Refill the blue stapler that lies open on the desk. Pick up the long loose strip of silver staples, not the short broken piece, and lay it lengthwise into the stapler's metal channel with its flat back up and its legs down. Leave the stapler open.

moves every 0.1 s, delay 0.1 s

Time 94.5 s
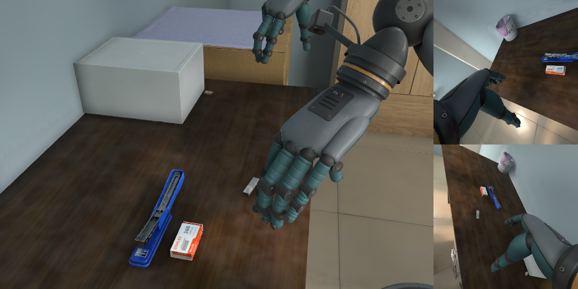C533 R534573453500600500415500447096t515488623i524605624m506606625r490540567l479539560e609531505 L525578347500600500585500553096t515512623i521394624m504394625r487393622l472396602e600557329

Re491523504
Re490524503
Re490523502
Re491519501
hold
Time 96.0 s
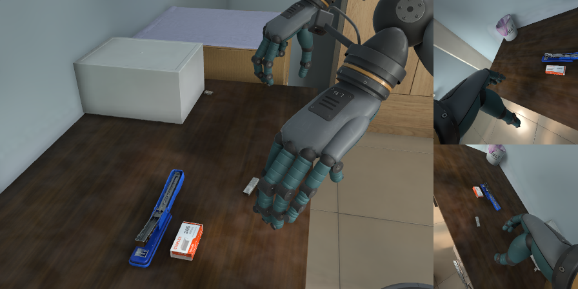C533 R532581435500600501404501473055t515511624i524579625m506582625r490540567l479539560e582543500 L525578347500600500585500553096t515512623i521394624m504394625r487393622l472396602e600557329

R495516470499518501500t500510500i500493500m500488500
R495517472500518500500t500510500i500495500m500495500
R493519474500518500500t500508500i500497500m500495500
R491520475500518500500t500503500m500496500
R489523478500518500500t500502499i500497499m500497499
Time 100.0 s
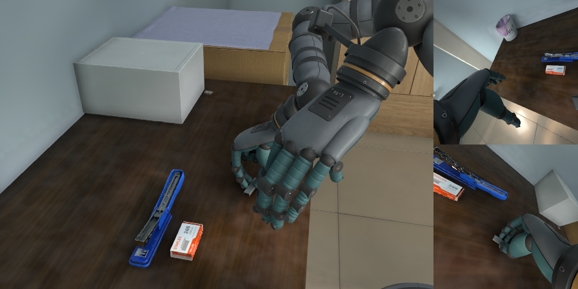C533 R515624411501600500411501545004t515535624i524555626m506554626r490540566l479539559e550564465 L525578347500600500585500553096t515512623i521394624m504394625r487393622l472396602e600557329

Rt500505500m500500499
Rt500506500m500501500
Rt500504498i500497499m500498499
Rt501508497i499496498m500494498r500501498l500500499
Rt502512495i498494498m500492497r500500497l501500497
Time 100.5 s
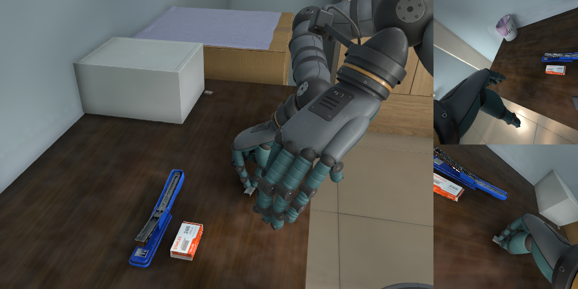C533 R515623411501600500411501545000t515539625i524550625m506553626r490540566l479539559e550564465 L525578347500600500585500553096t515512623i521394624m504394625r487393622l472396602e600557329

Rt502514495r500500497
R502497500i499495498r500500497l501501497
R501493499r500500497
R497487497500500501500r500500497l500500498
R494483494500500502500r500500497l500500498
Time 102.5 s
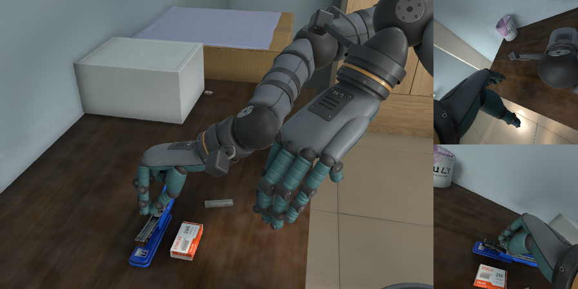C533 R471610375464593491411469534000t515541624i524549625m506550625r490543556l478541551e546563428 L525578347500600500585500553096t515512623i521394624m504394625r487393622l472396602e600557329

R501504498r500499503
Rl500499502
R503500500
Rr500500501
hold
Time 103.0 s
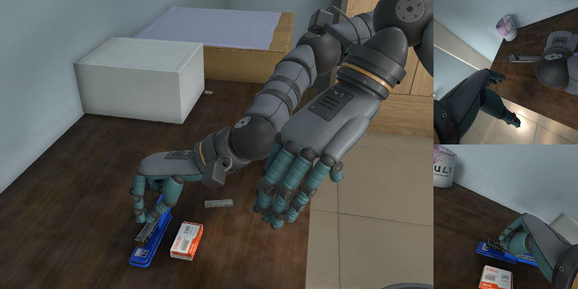C533 R470612374463593491412468534000t515541624i523550625m506550625r490541560l478540555e546564428 L525578347500600500585500553096t515512623i521394624m504394625r487393622l472396602e600557329

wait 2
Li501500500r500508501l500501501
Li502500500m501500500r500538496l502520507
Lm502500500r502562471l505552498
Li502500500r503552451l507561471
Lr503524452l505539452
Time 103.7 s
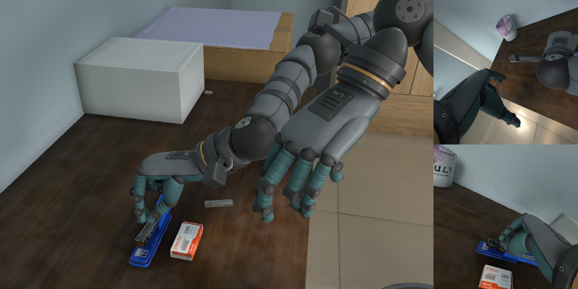C533 R470612374463593491412469535000t515541624i523550625m506550625r490541560l478540555e546564428 L525578347500600500585500553096t515512623i523395624m506394625r489456593l477450598e600557329

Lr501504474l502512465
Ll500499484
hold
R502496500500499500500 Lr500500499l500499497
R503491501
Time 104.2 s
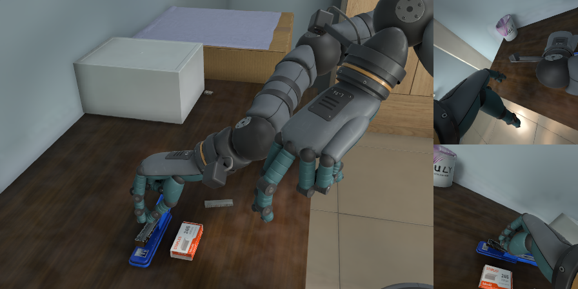C533 R470612374464593491411469534000t515541624i523550625m506550625r490541560l478540555e546564428 L525578347500600500585500553096t515512623i524395624m506394625r490460567l478461561e600557329

R504487503500496499500
R506486504501491499500
R508487506501487498500t501502499i500499500m500500499
R509489508501484497500t500495500i501507501m500507500r500500502l501500502
R510491509502483497500t500488501i501513501m500514500r500499505l500500502
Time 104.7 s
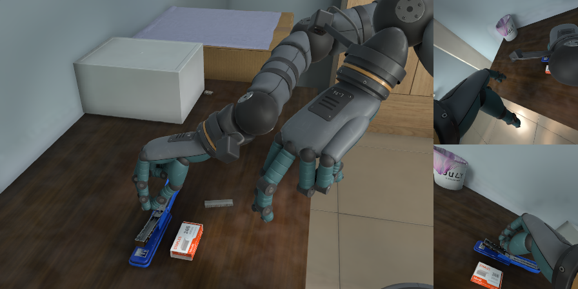C533 R473606377469594485406471517000t515540623i524551625m507552625r490541561l478540555e544560440 L525578347500600500585500553096t515512623i524395624m506394625r490460566l478461560e600557329

R511492508502482497500t500487501i500516501m500515500
R511493508501482497500i500511499r500499503l500500502
R511495508502482497500i500505499e502491523
R511497508503482497500r500500501
R510498508503482497500t500499500l500500501
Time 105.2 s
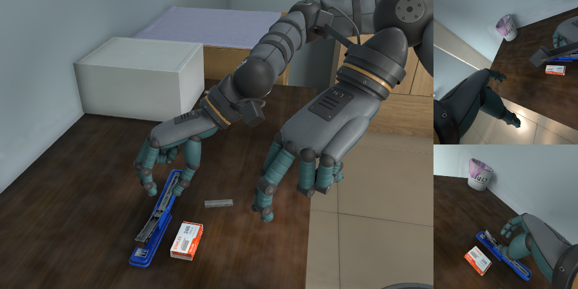C533 R479603381480596481404477482024t515527624i524567625m507567625r490540566l478540558e545556455 L525578347500600500585500553096t515512623i524395624m506394625r490460566l478461560e600557329

R510498507502482498500
R511498507502482498500
R510499507503483498500l501499501
R509500507503483498500
R510500507504482499500
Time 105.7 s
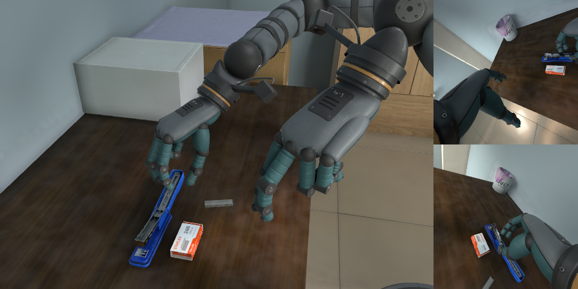C533 R484603385491598480415482451025t515527624i524567625m507567625r490540566l479539560e547554463 L525578347500600500585500553096t515512623i524395624m506394625r490460566l478461560e600557329

R510500507504482499500
R510501507504482499500
R510502506503482499500
R511502506503482499500
R511502506504482500500
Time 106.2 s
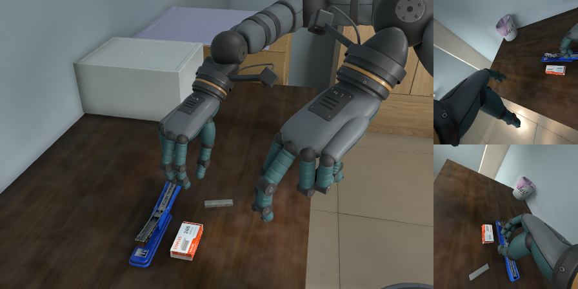C533 R489604389499599485436488424025t515527624i524567625m507567625r490540566l479539560e548554465 L525578347500600500585500553096t515512623i524395624m506394625r490460566l478461560e600557329

R510503506504482501500
R511504506503482501500e498500496
R511504506503481500500e498501494
R510504507504482501500
R511506506504482501500
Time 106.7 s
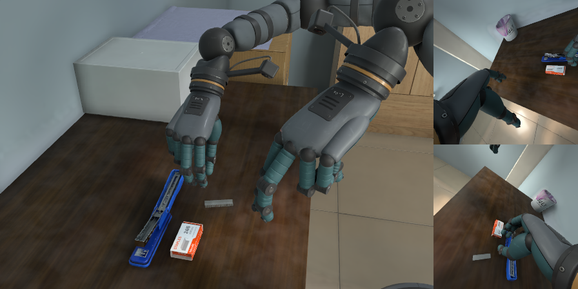C533 R494606393502600492466493406025t515527624i524567625m507567625r490540566l479539560e548554465 L525578347500600500585500553096t515512623i524395624m506394625r490460566l478461560e600557329

R511507506503482501500
R511508506503482502500
R511510506503482502500
R510511505503484502500
R508511504503486502500
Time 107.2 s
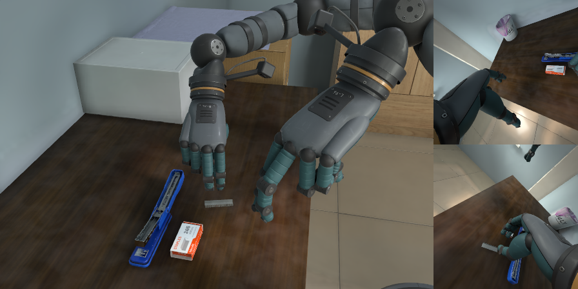C533 R499611397501600498499498400025t515527624i524567625m507567625r490540566l479539560e548557462 L525578347500600500585500553096t515512623i524395624m506394625r490460566l478461560e600557329

R506511503502491501500
R504512502501496500500
R504511501
R503507501
hold
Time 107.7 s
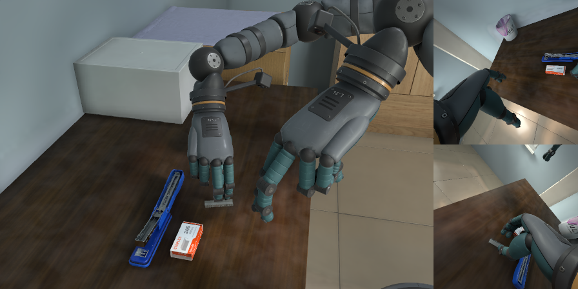C533 R501617398500600500508500400025t515527624i524567625m507567625r490540566l479539560e548560460 L525578347500600500585500553096t515512623i524395624m506394625r490460566l478461560e600557329

R501500500
hold
hold
hold
R502504500
R503508500500500501500
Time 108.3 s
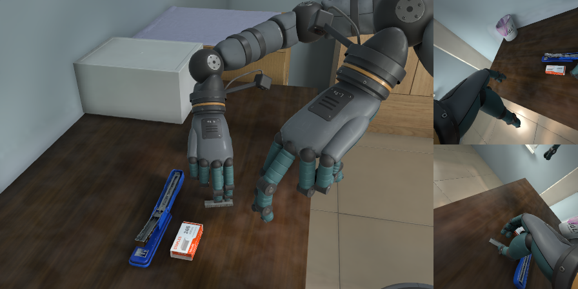C533 R501618398500600500508500400025t515527624i524567625m507567625r490540566l479539560e548560460 L525578347500600500585500553096t515512623i524395624m506394625r490460566l478461560e600557329

R503510500
R502509500
R502508500
R502506500t500503500i500498500m500498500
Rt500505500i500496500m500496500
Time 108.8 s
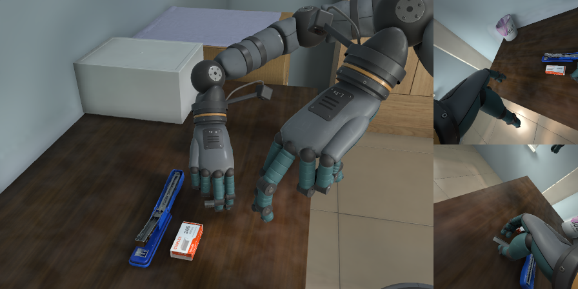C533 R501624398500600500508500400024t515527624i524566625m507567625r490540566l479539560e548562460 L525578347500600500585500553096t515512623i524395624m506394625r490460566l478461560e600557329

R502500499t500505500m500496500
R502500500t500504500i500496500m500496500
R502500500t500504500i500496500m500496500
Rt500504500i500496500m500496500
Rt500504500i500496500m500495500
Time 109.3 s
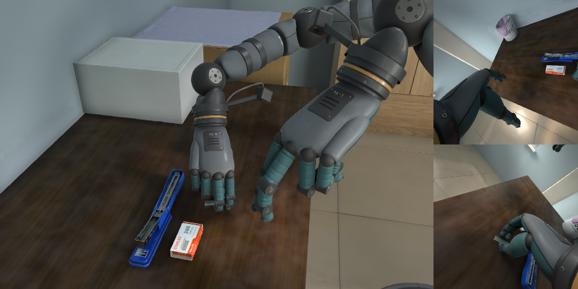C533 R501624398500600500508500400010t515535624i524560625m507560625r490540566l479539560e548563460 L525578347500600500585500553096t515512623i524395624m506394625r490460566l478461560e600557329

Rt500504500i500496500m500495500
Rt500505500i500496500m500495500
Rt500499500i499495500m500501500
Rt500503499i499499500m500499499
Rt501508497i499498499m499497498r500500498l500500499
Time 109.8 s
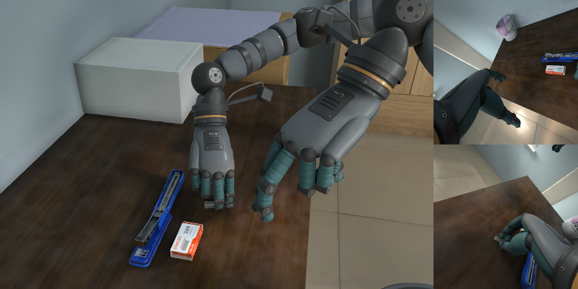C533 R501624398500600500508500400004t515537625i524555626m507557625r490540566l479539560e548562460 L525578347500600500585500553096t515512623i524395624m506394625r490460566l478461560e600557329

Rt501510497i499497498m499494498r500500497l500500497
Rt501508498r500500497
Rt500508497i500497499r500500497l501500497
Rt501509497m500494498r500500497
R502499500t501510496i499497499r500500497l501501498
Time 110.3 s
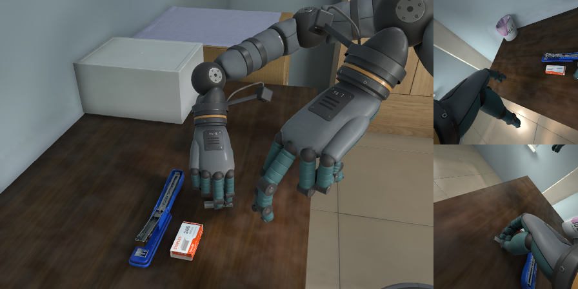C533 R501624398500600500508500400000t516541624i523553624m506555625r490540562l479539556e548562460 L525578347500600500585500553096t515512623i524395624m506394625r490460566l478461560e600557329

R502497500t501511496r500500497l500501498
R502494500
R501492500r500501497l500500498
R501490500
R502490500
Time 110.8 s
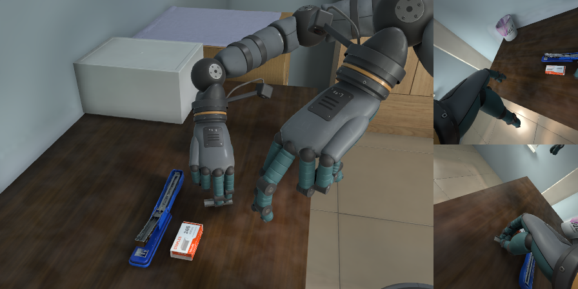C533 R501621398500600500508500400000t515542623i523552624m506556626r491541558l479540553e548561460 L525578347500600500585500553096t515512623i524395624m506394625r490460566l478461560e600557329

R502493500r499501499l500501499
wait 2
Rr500501499l500501499
Lt500497501i500506501m500503500
R502497499500502498500 L502500501502499501500t500492501i500511501m500508500
R501494499501504496500 L503501503504499502500t500488501i500514500m500512500
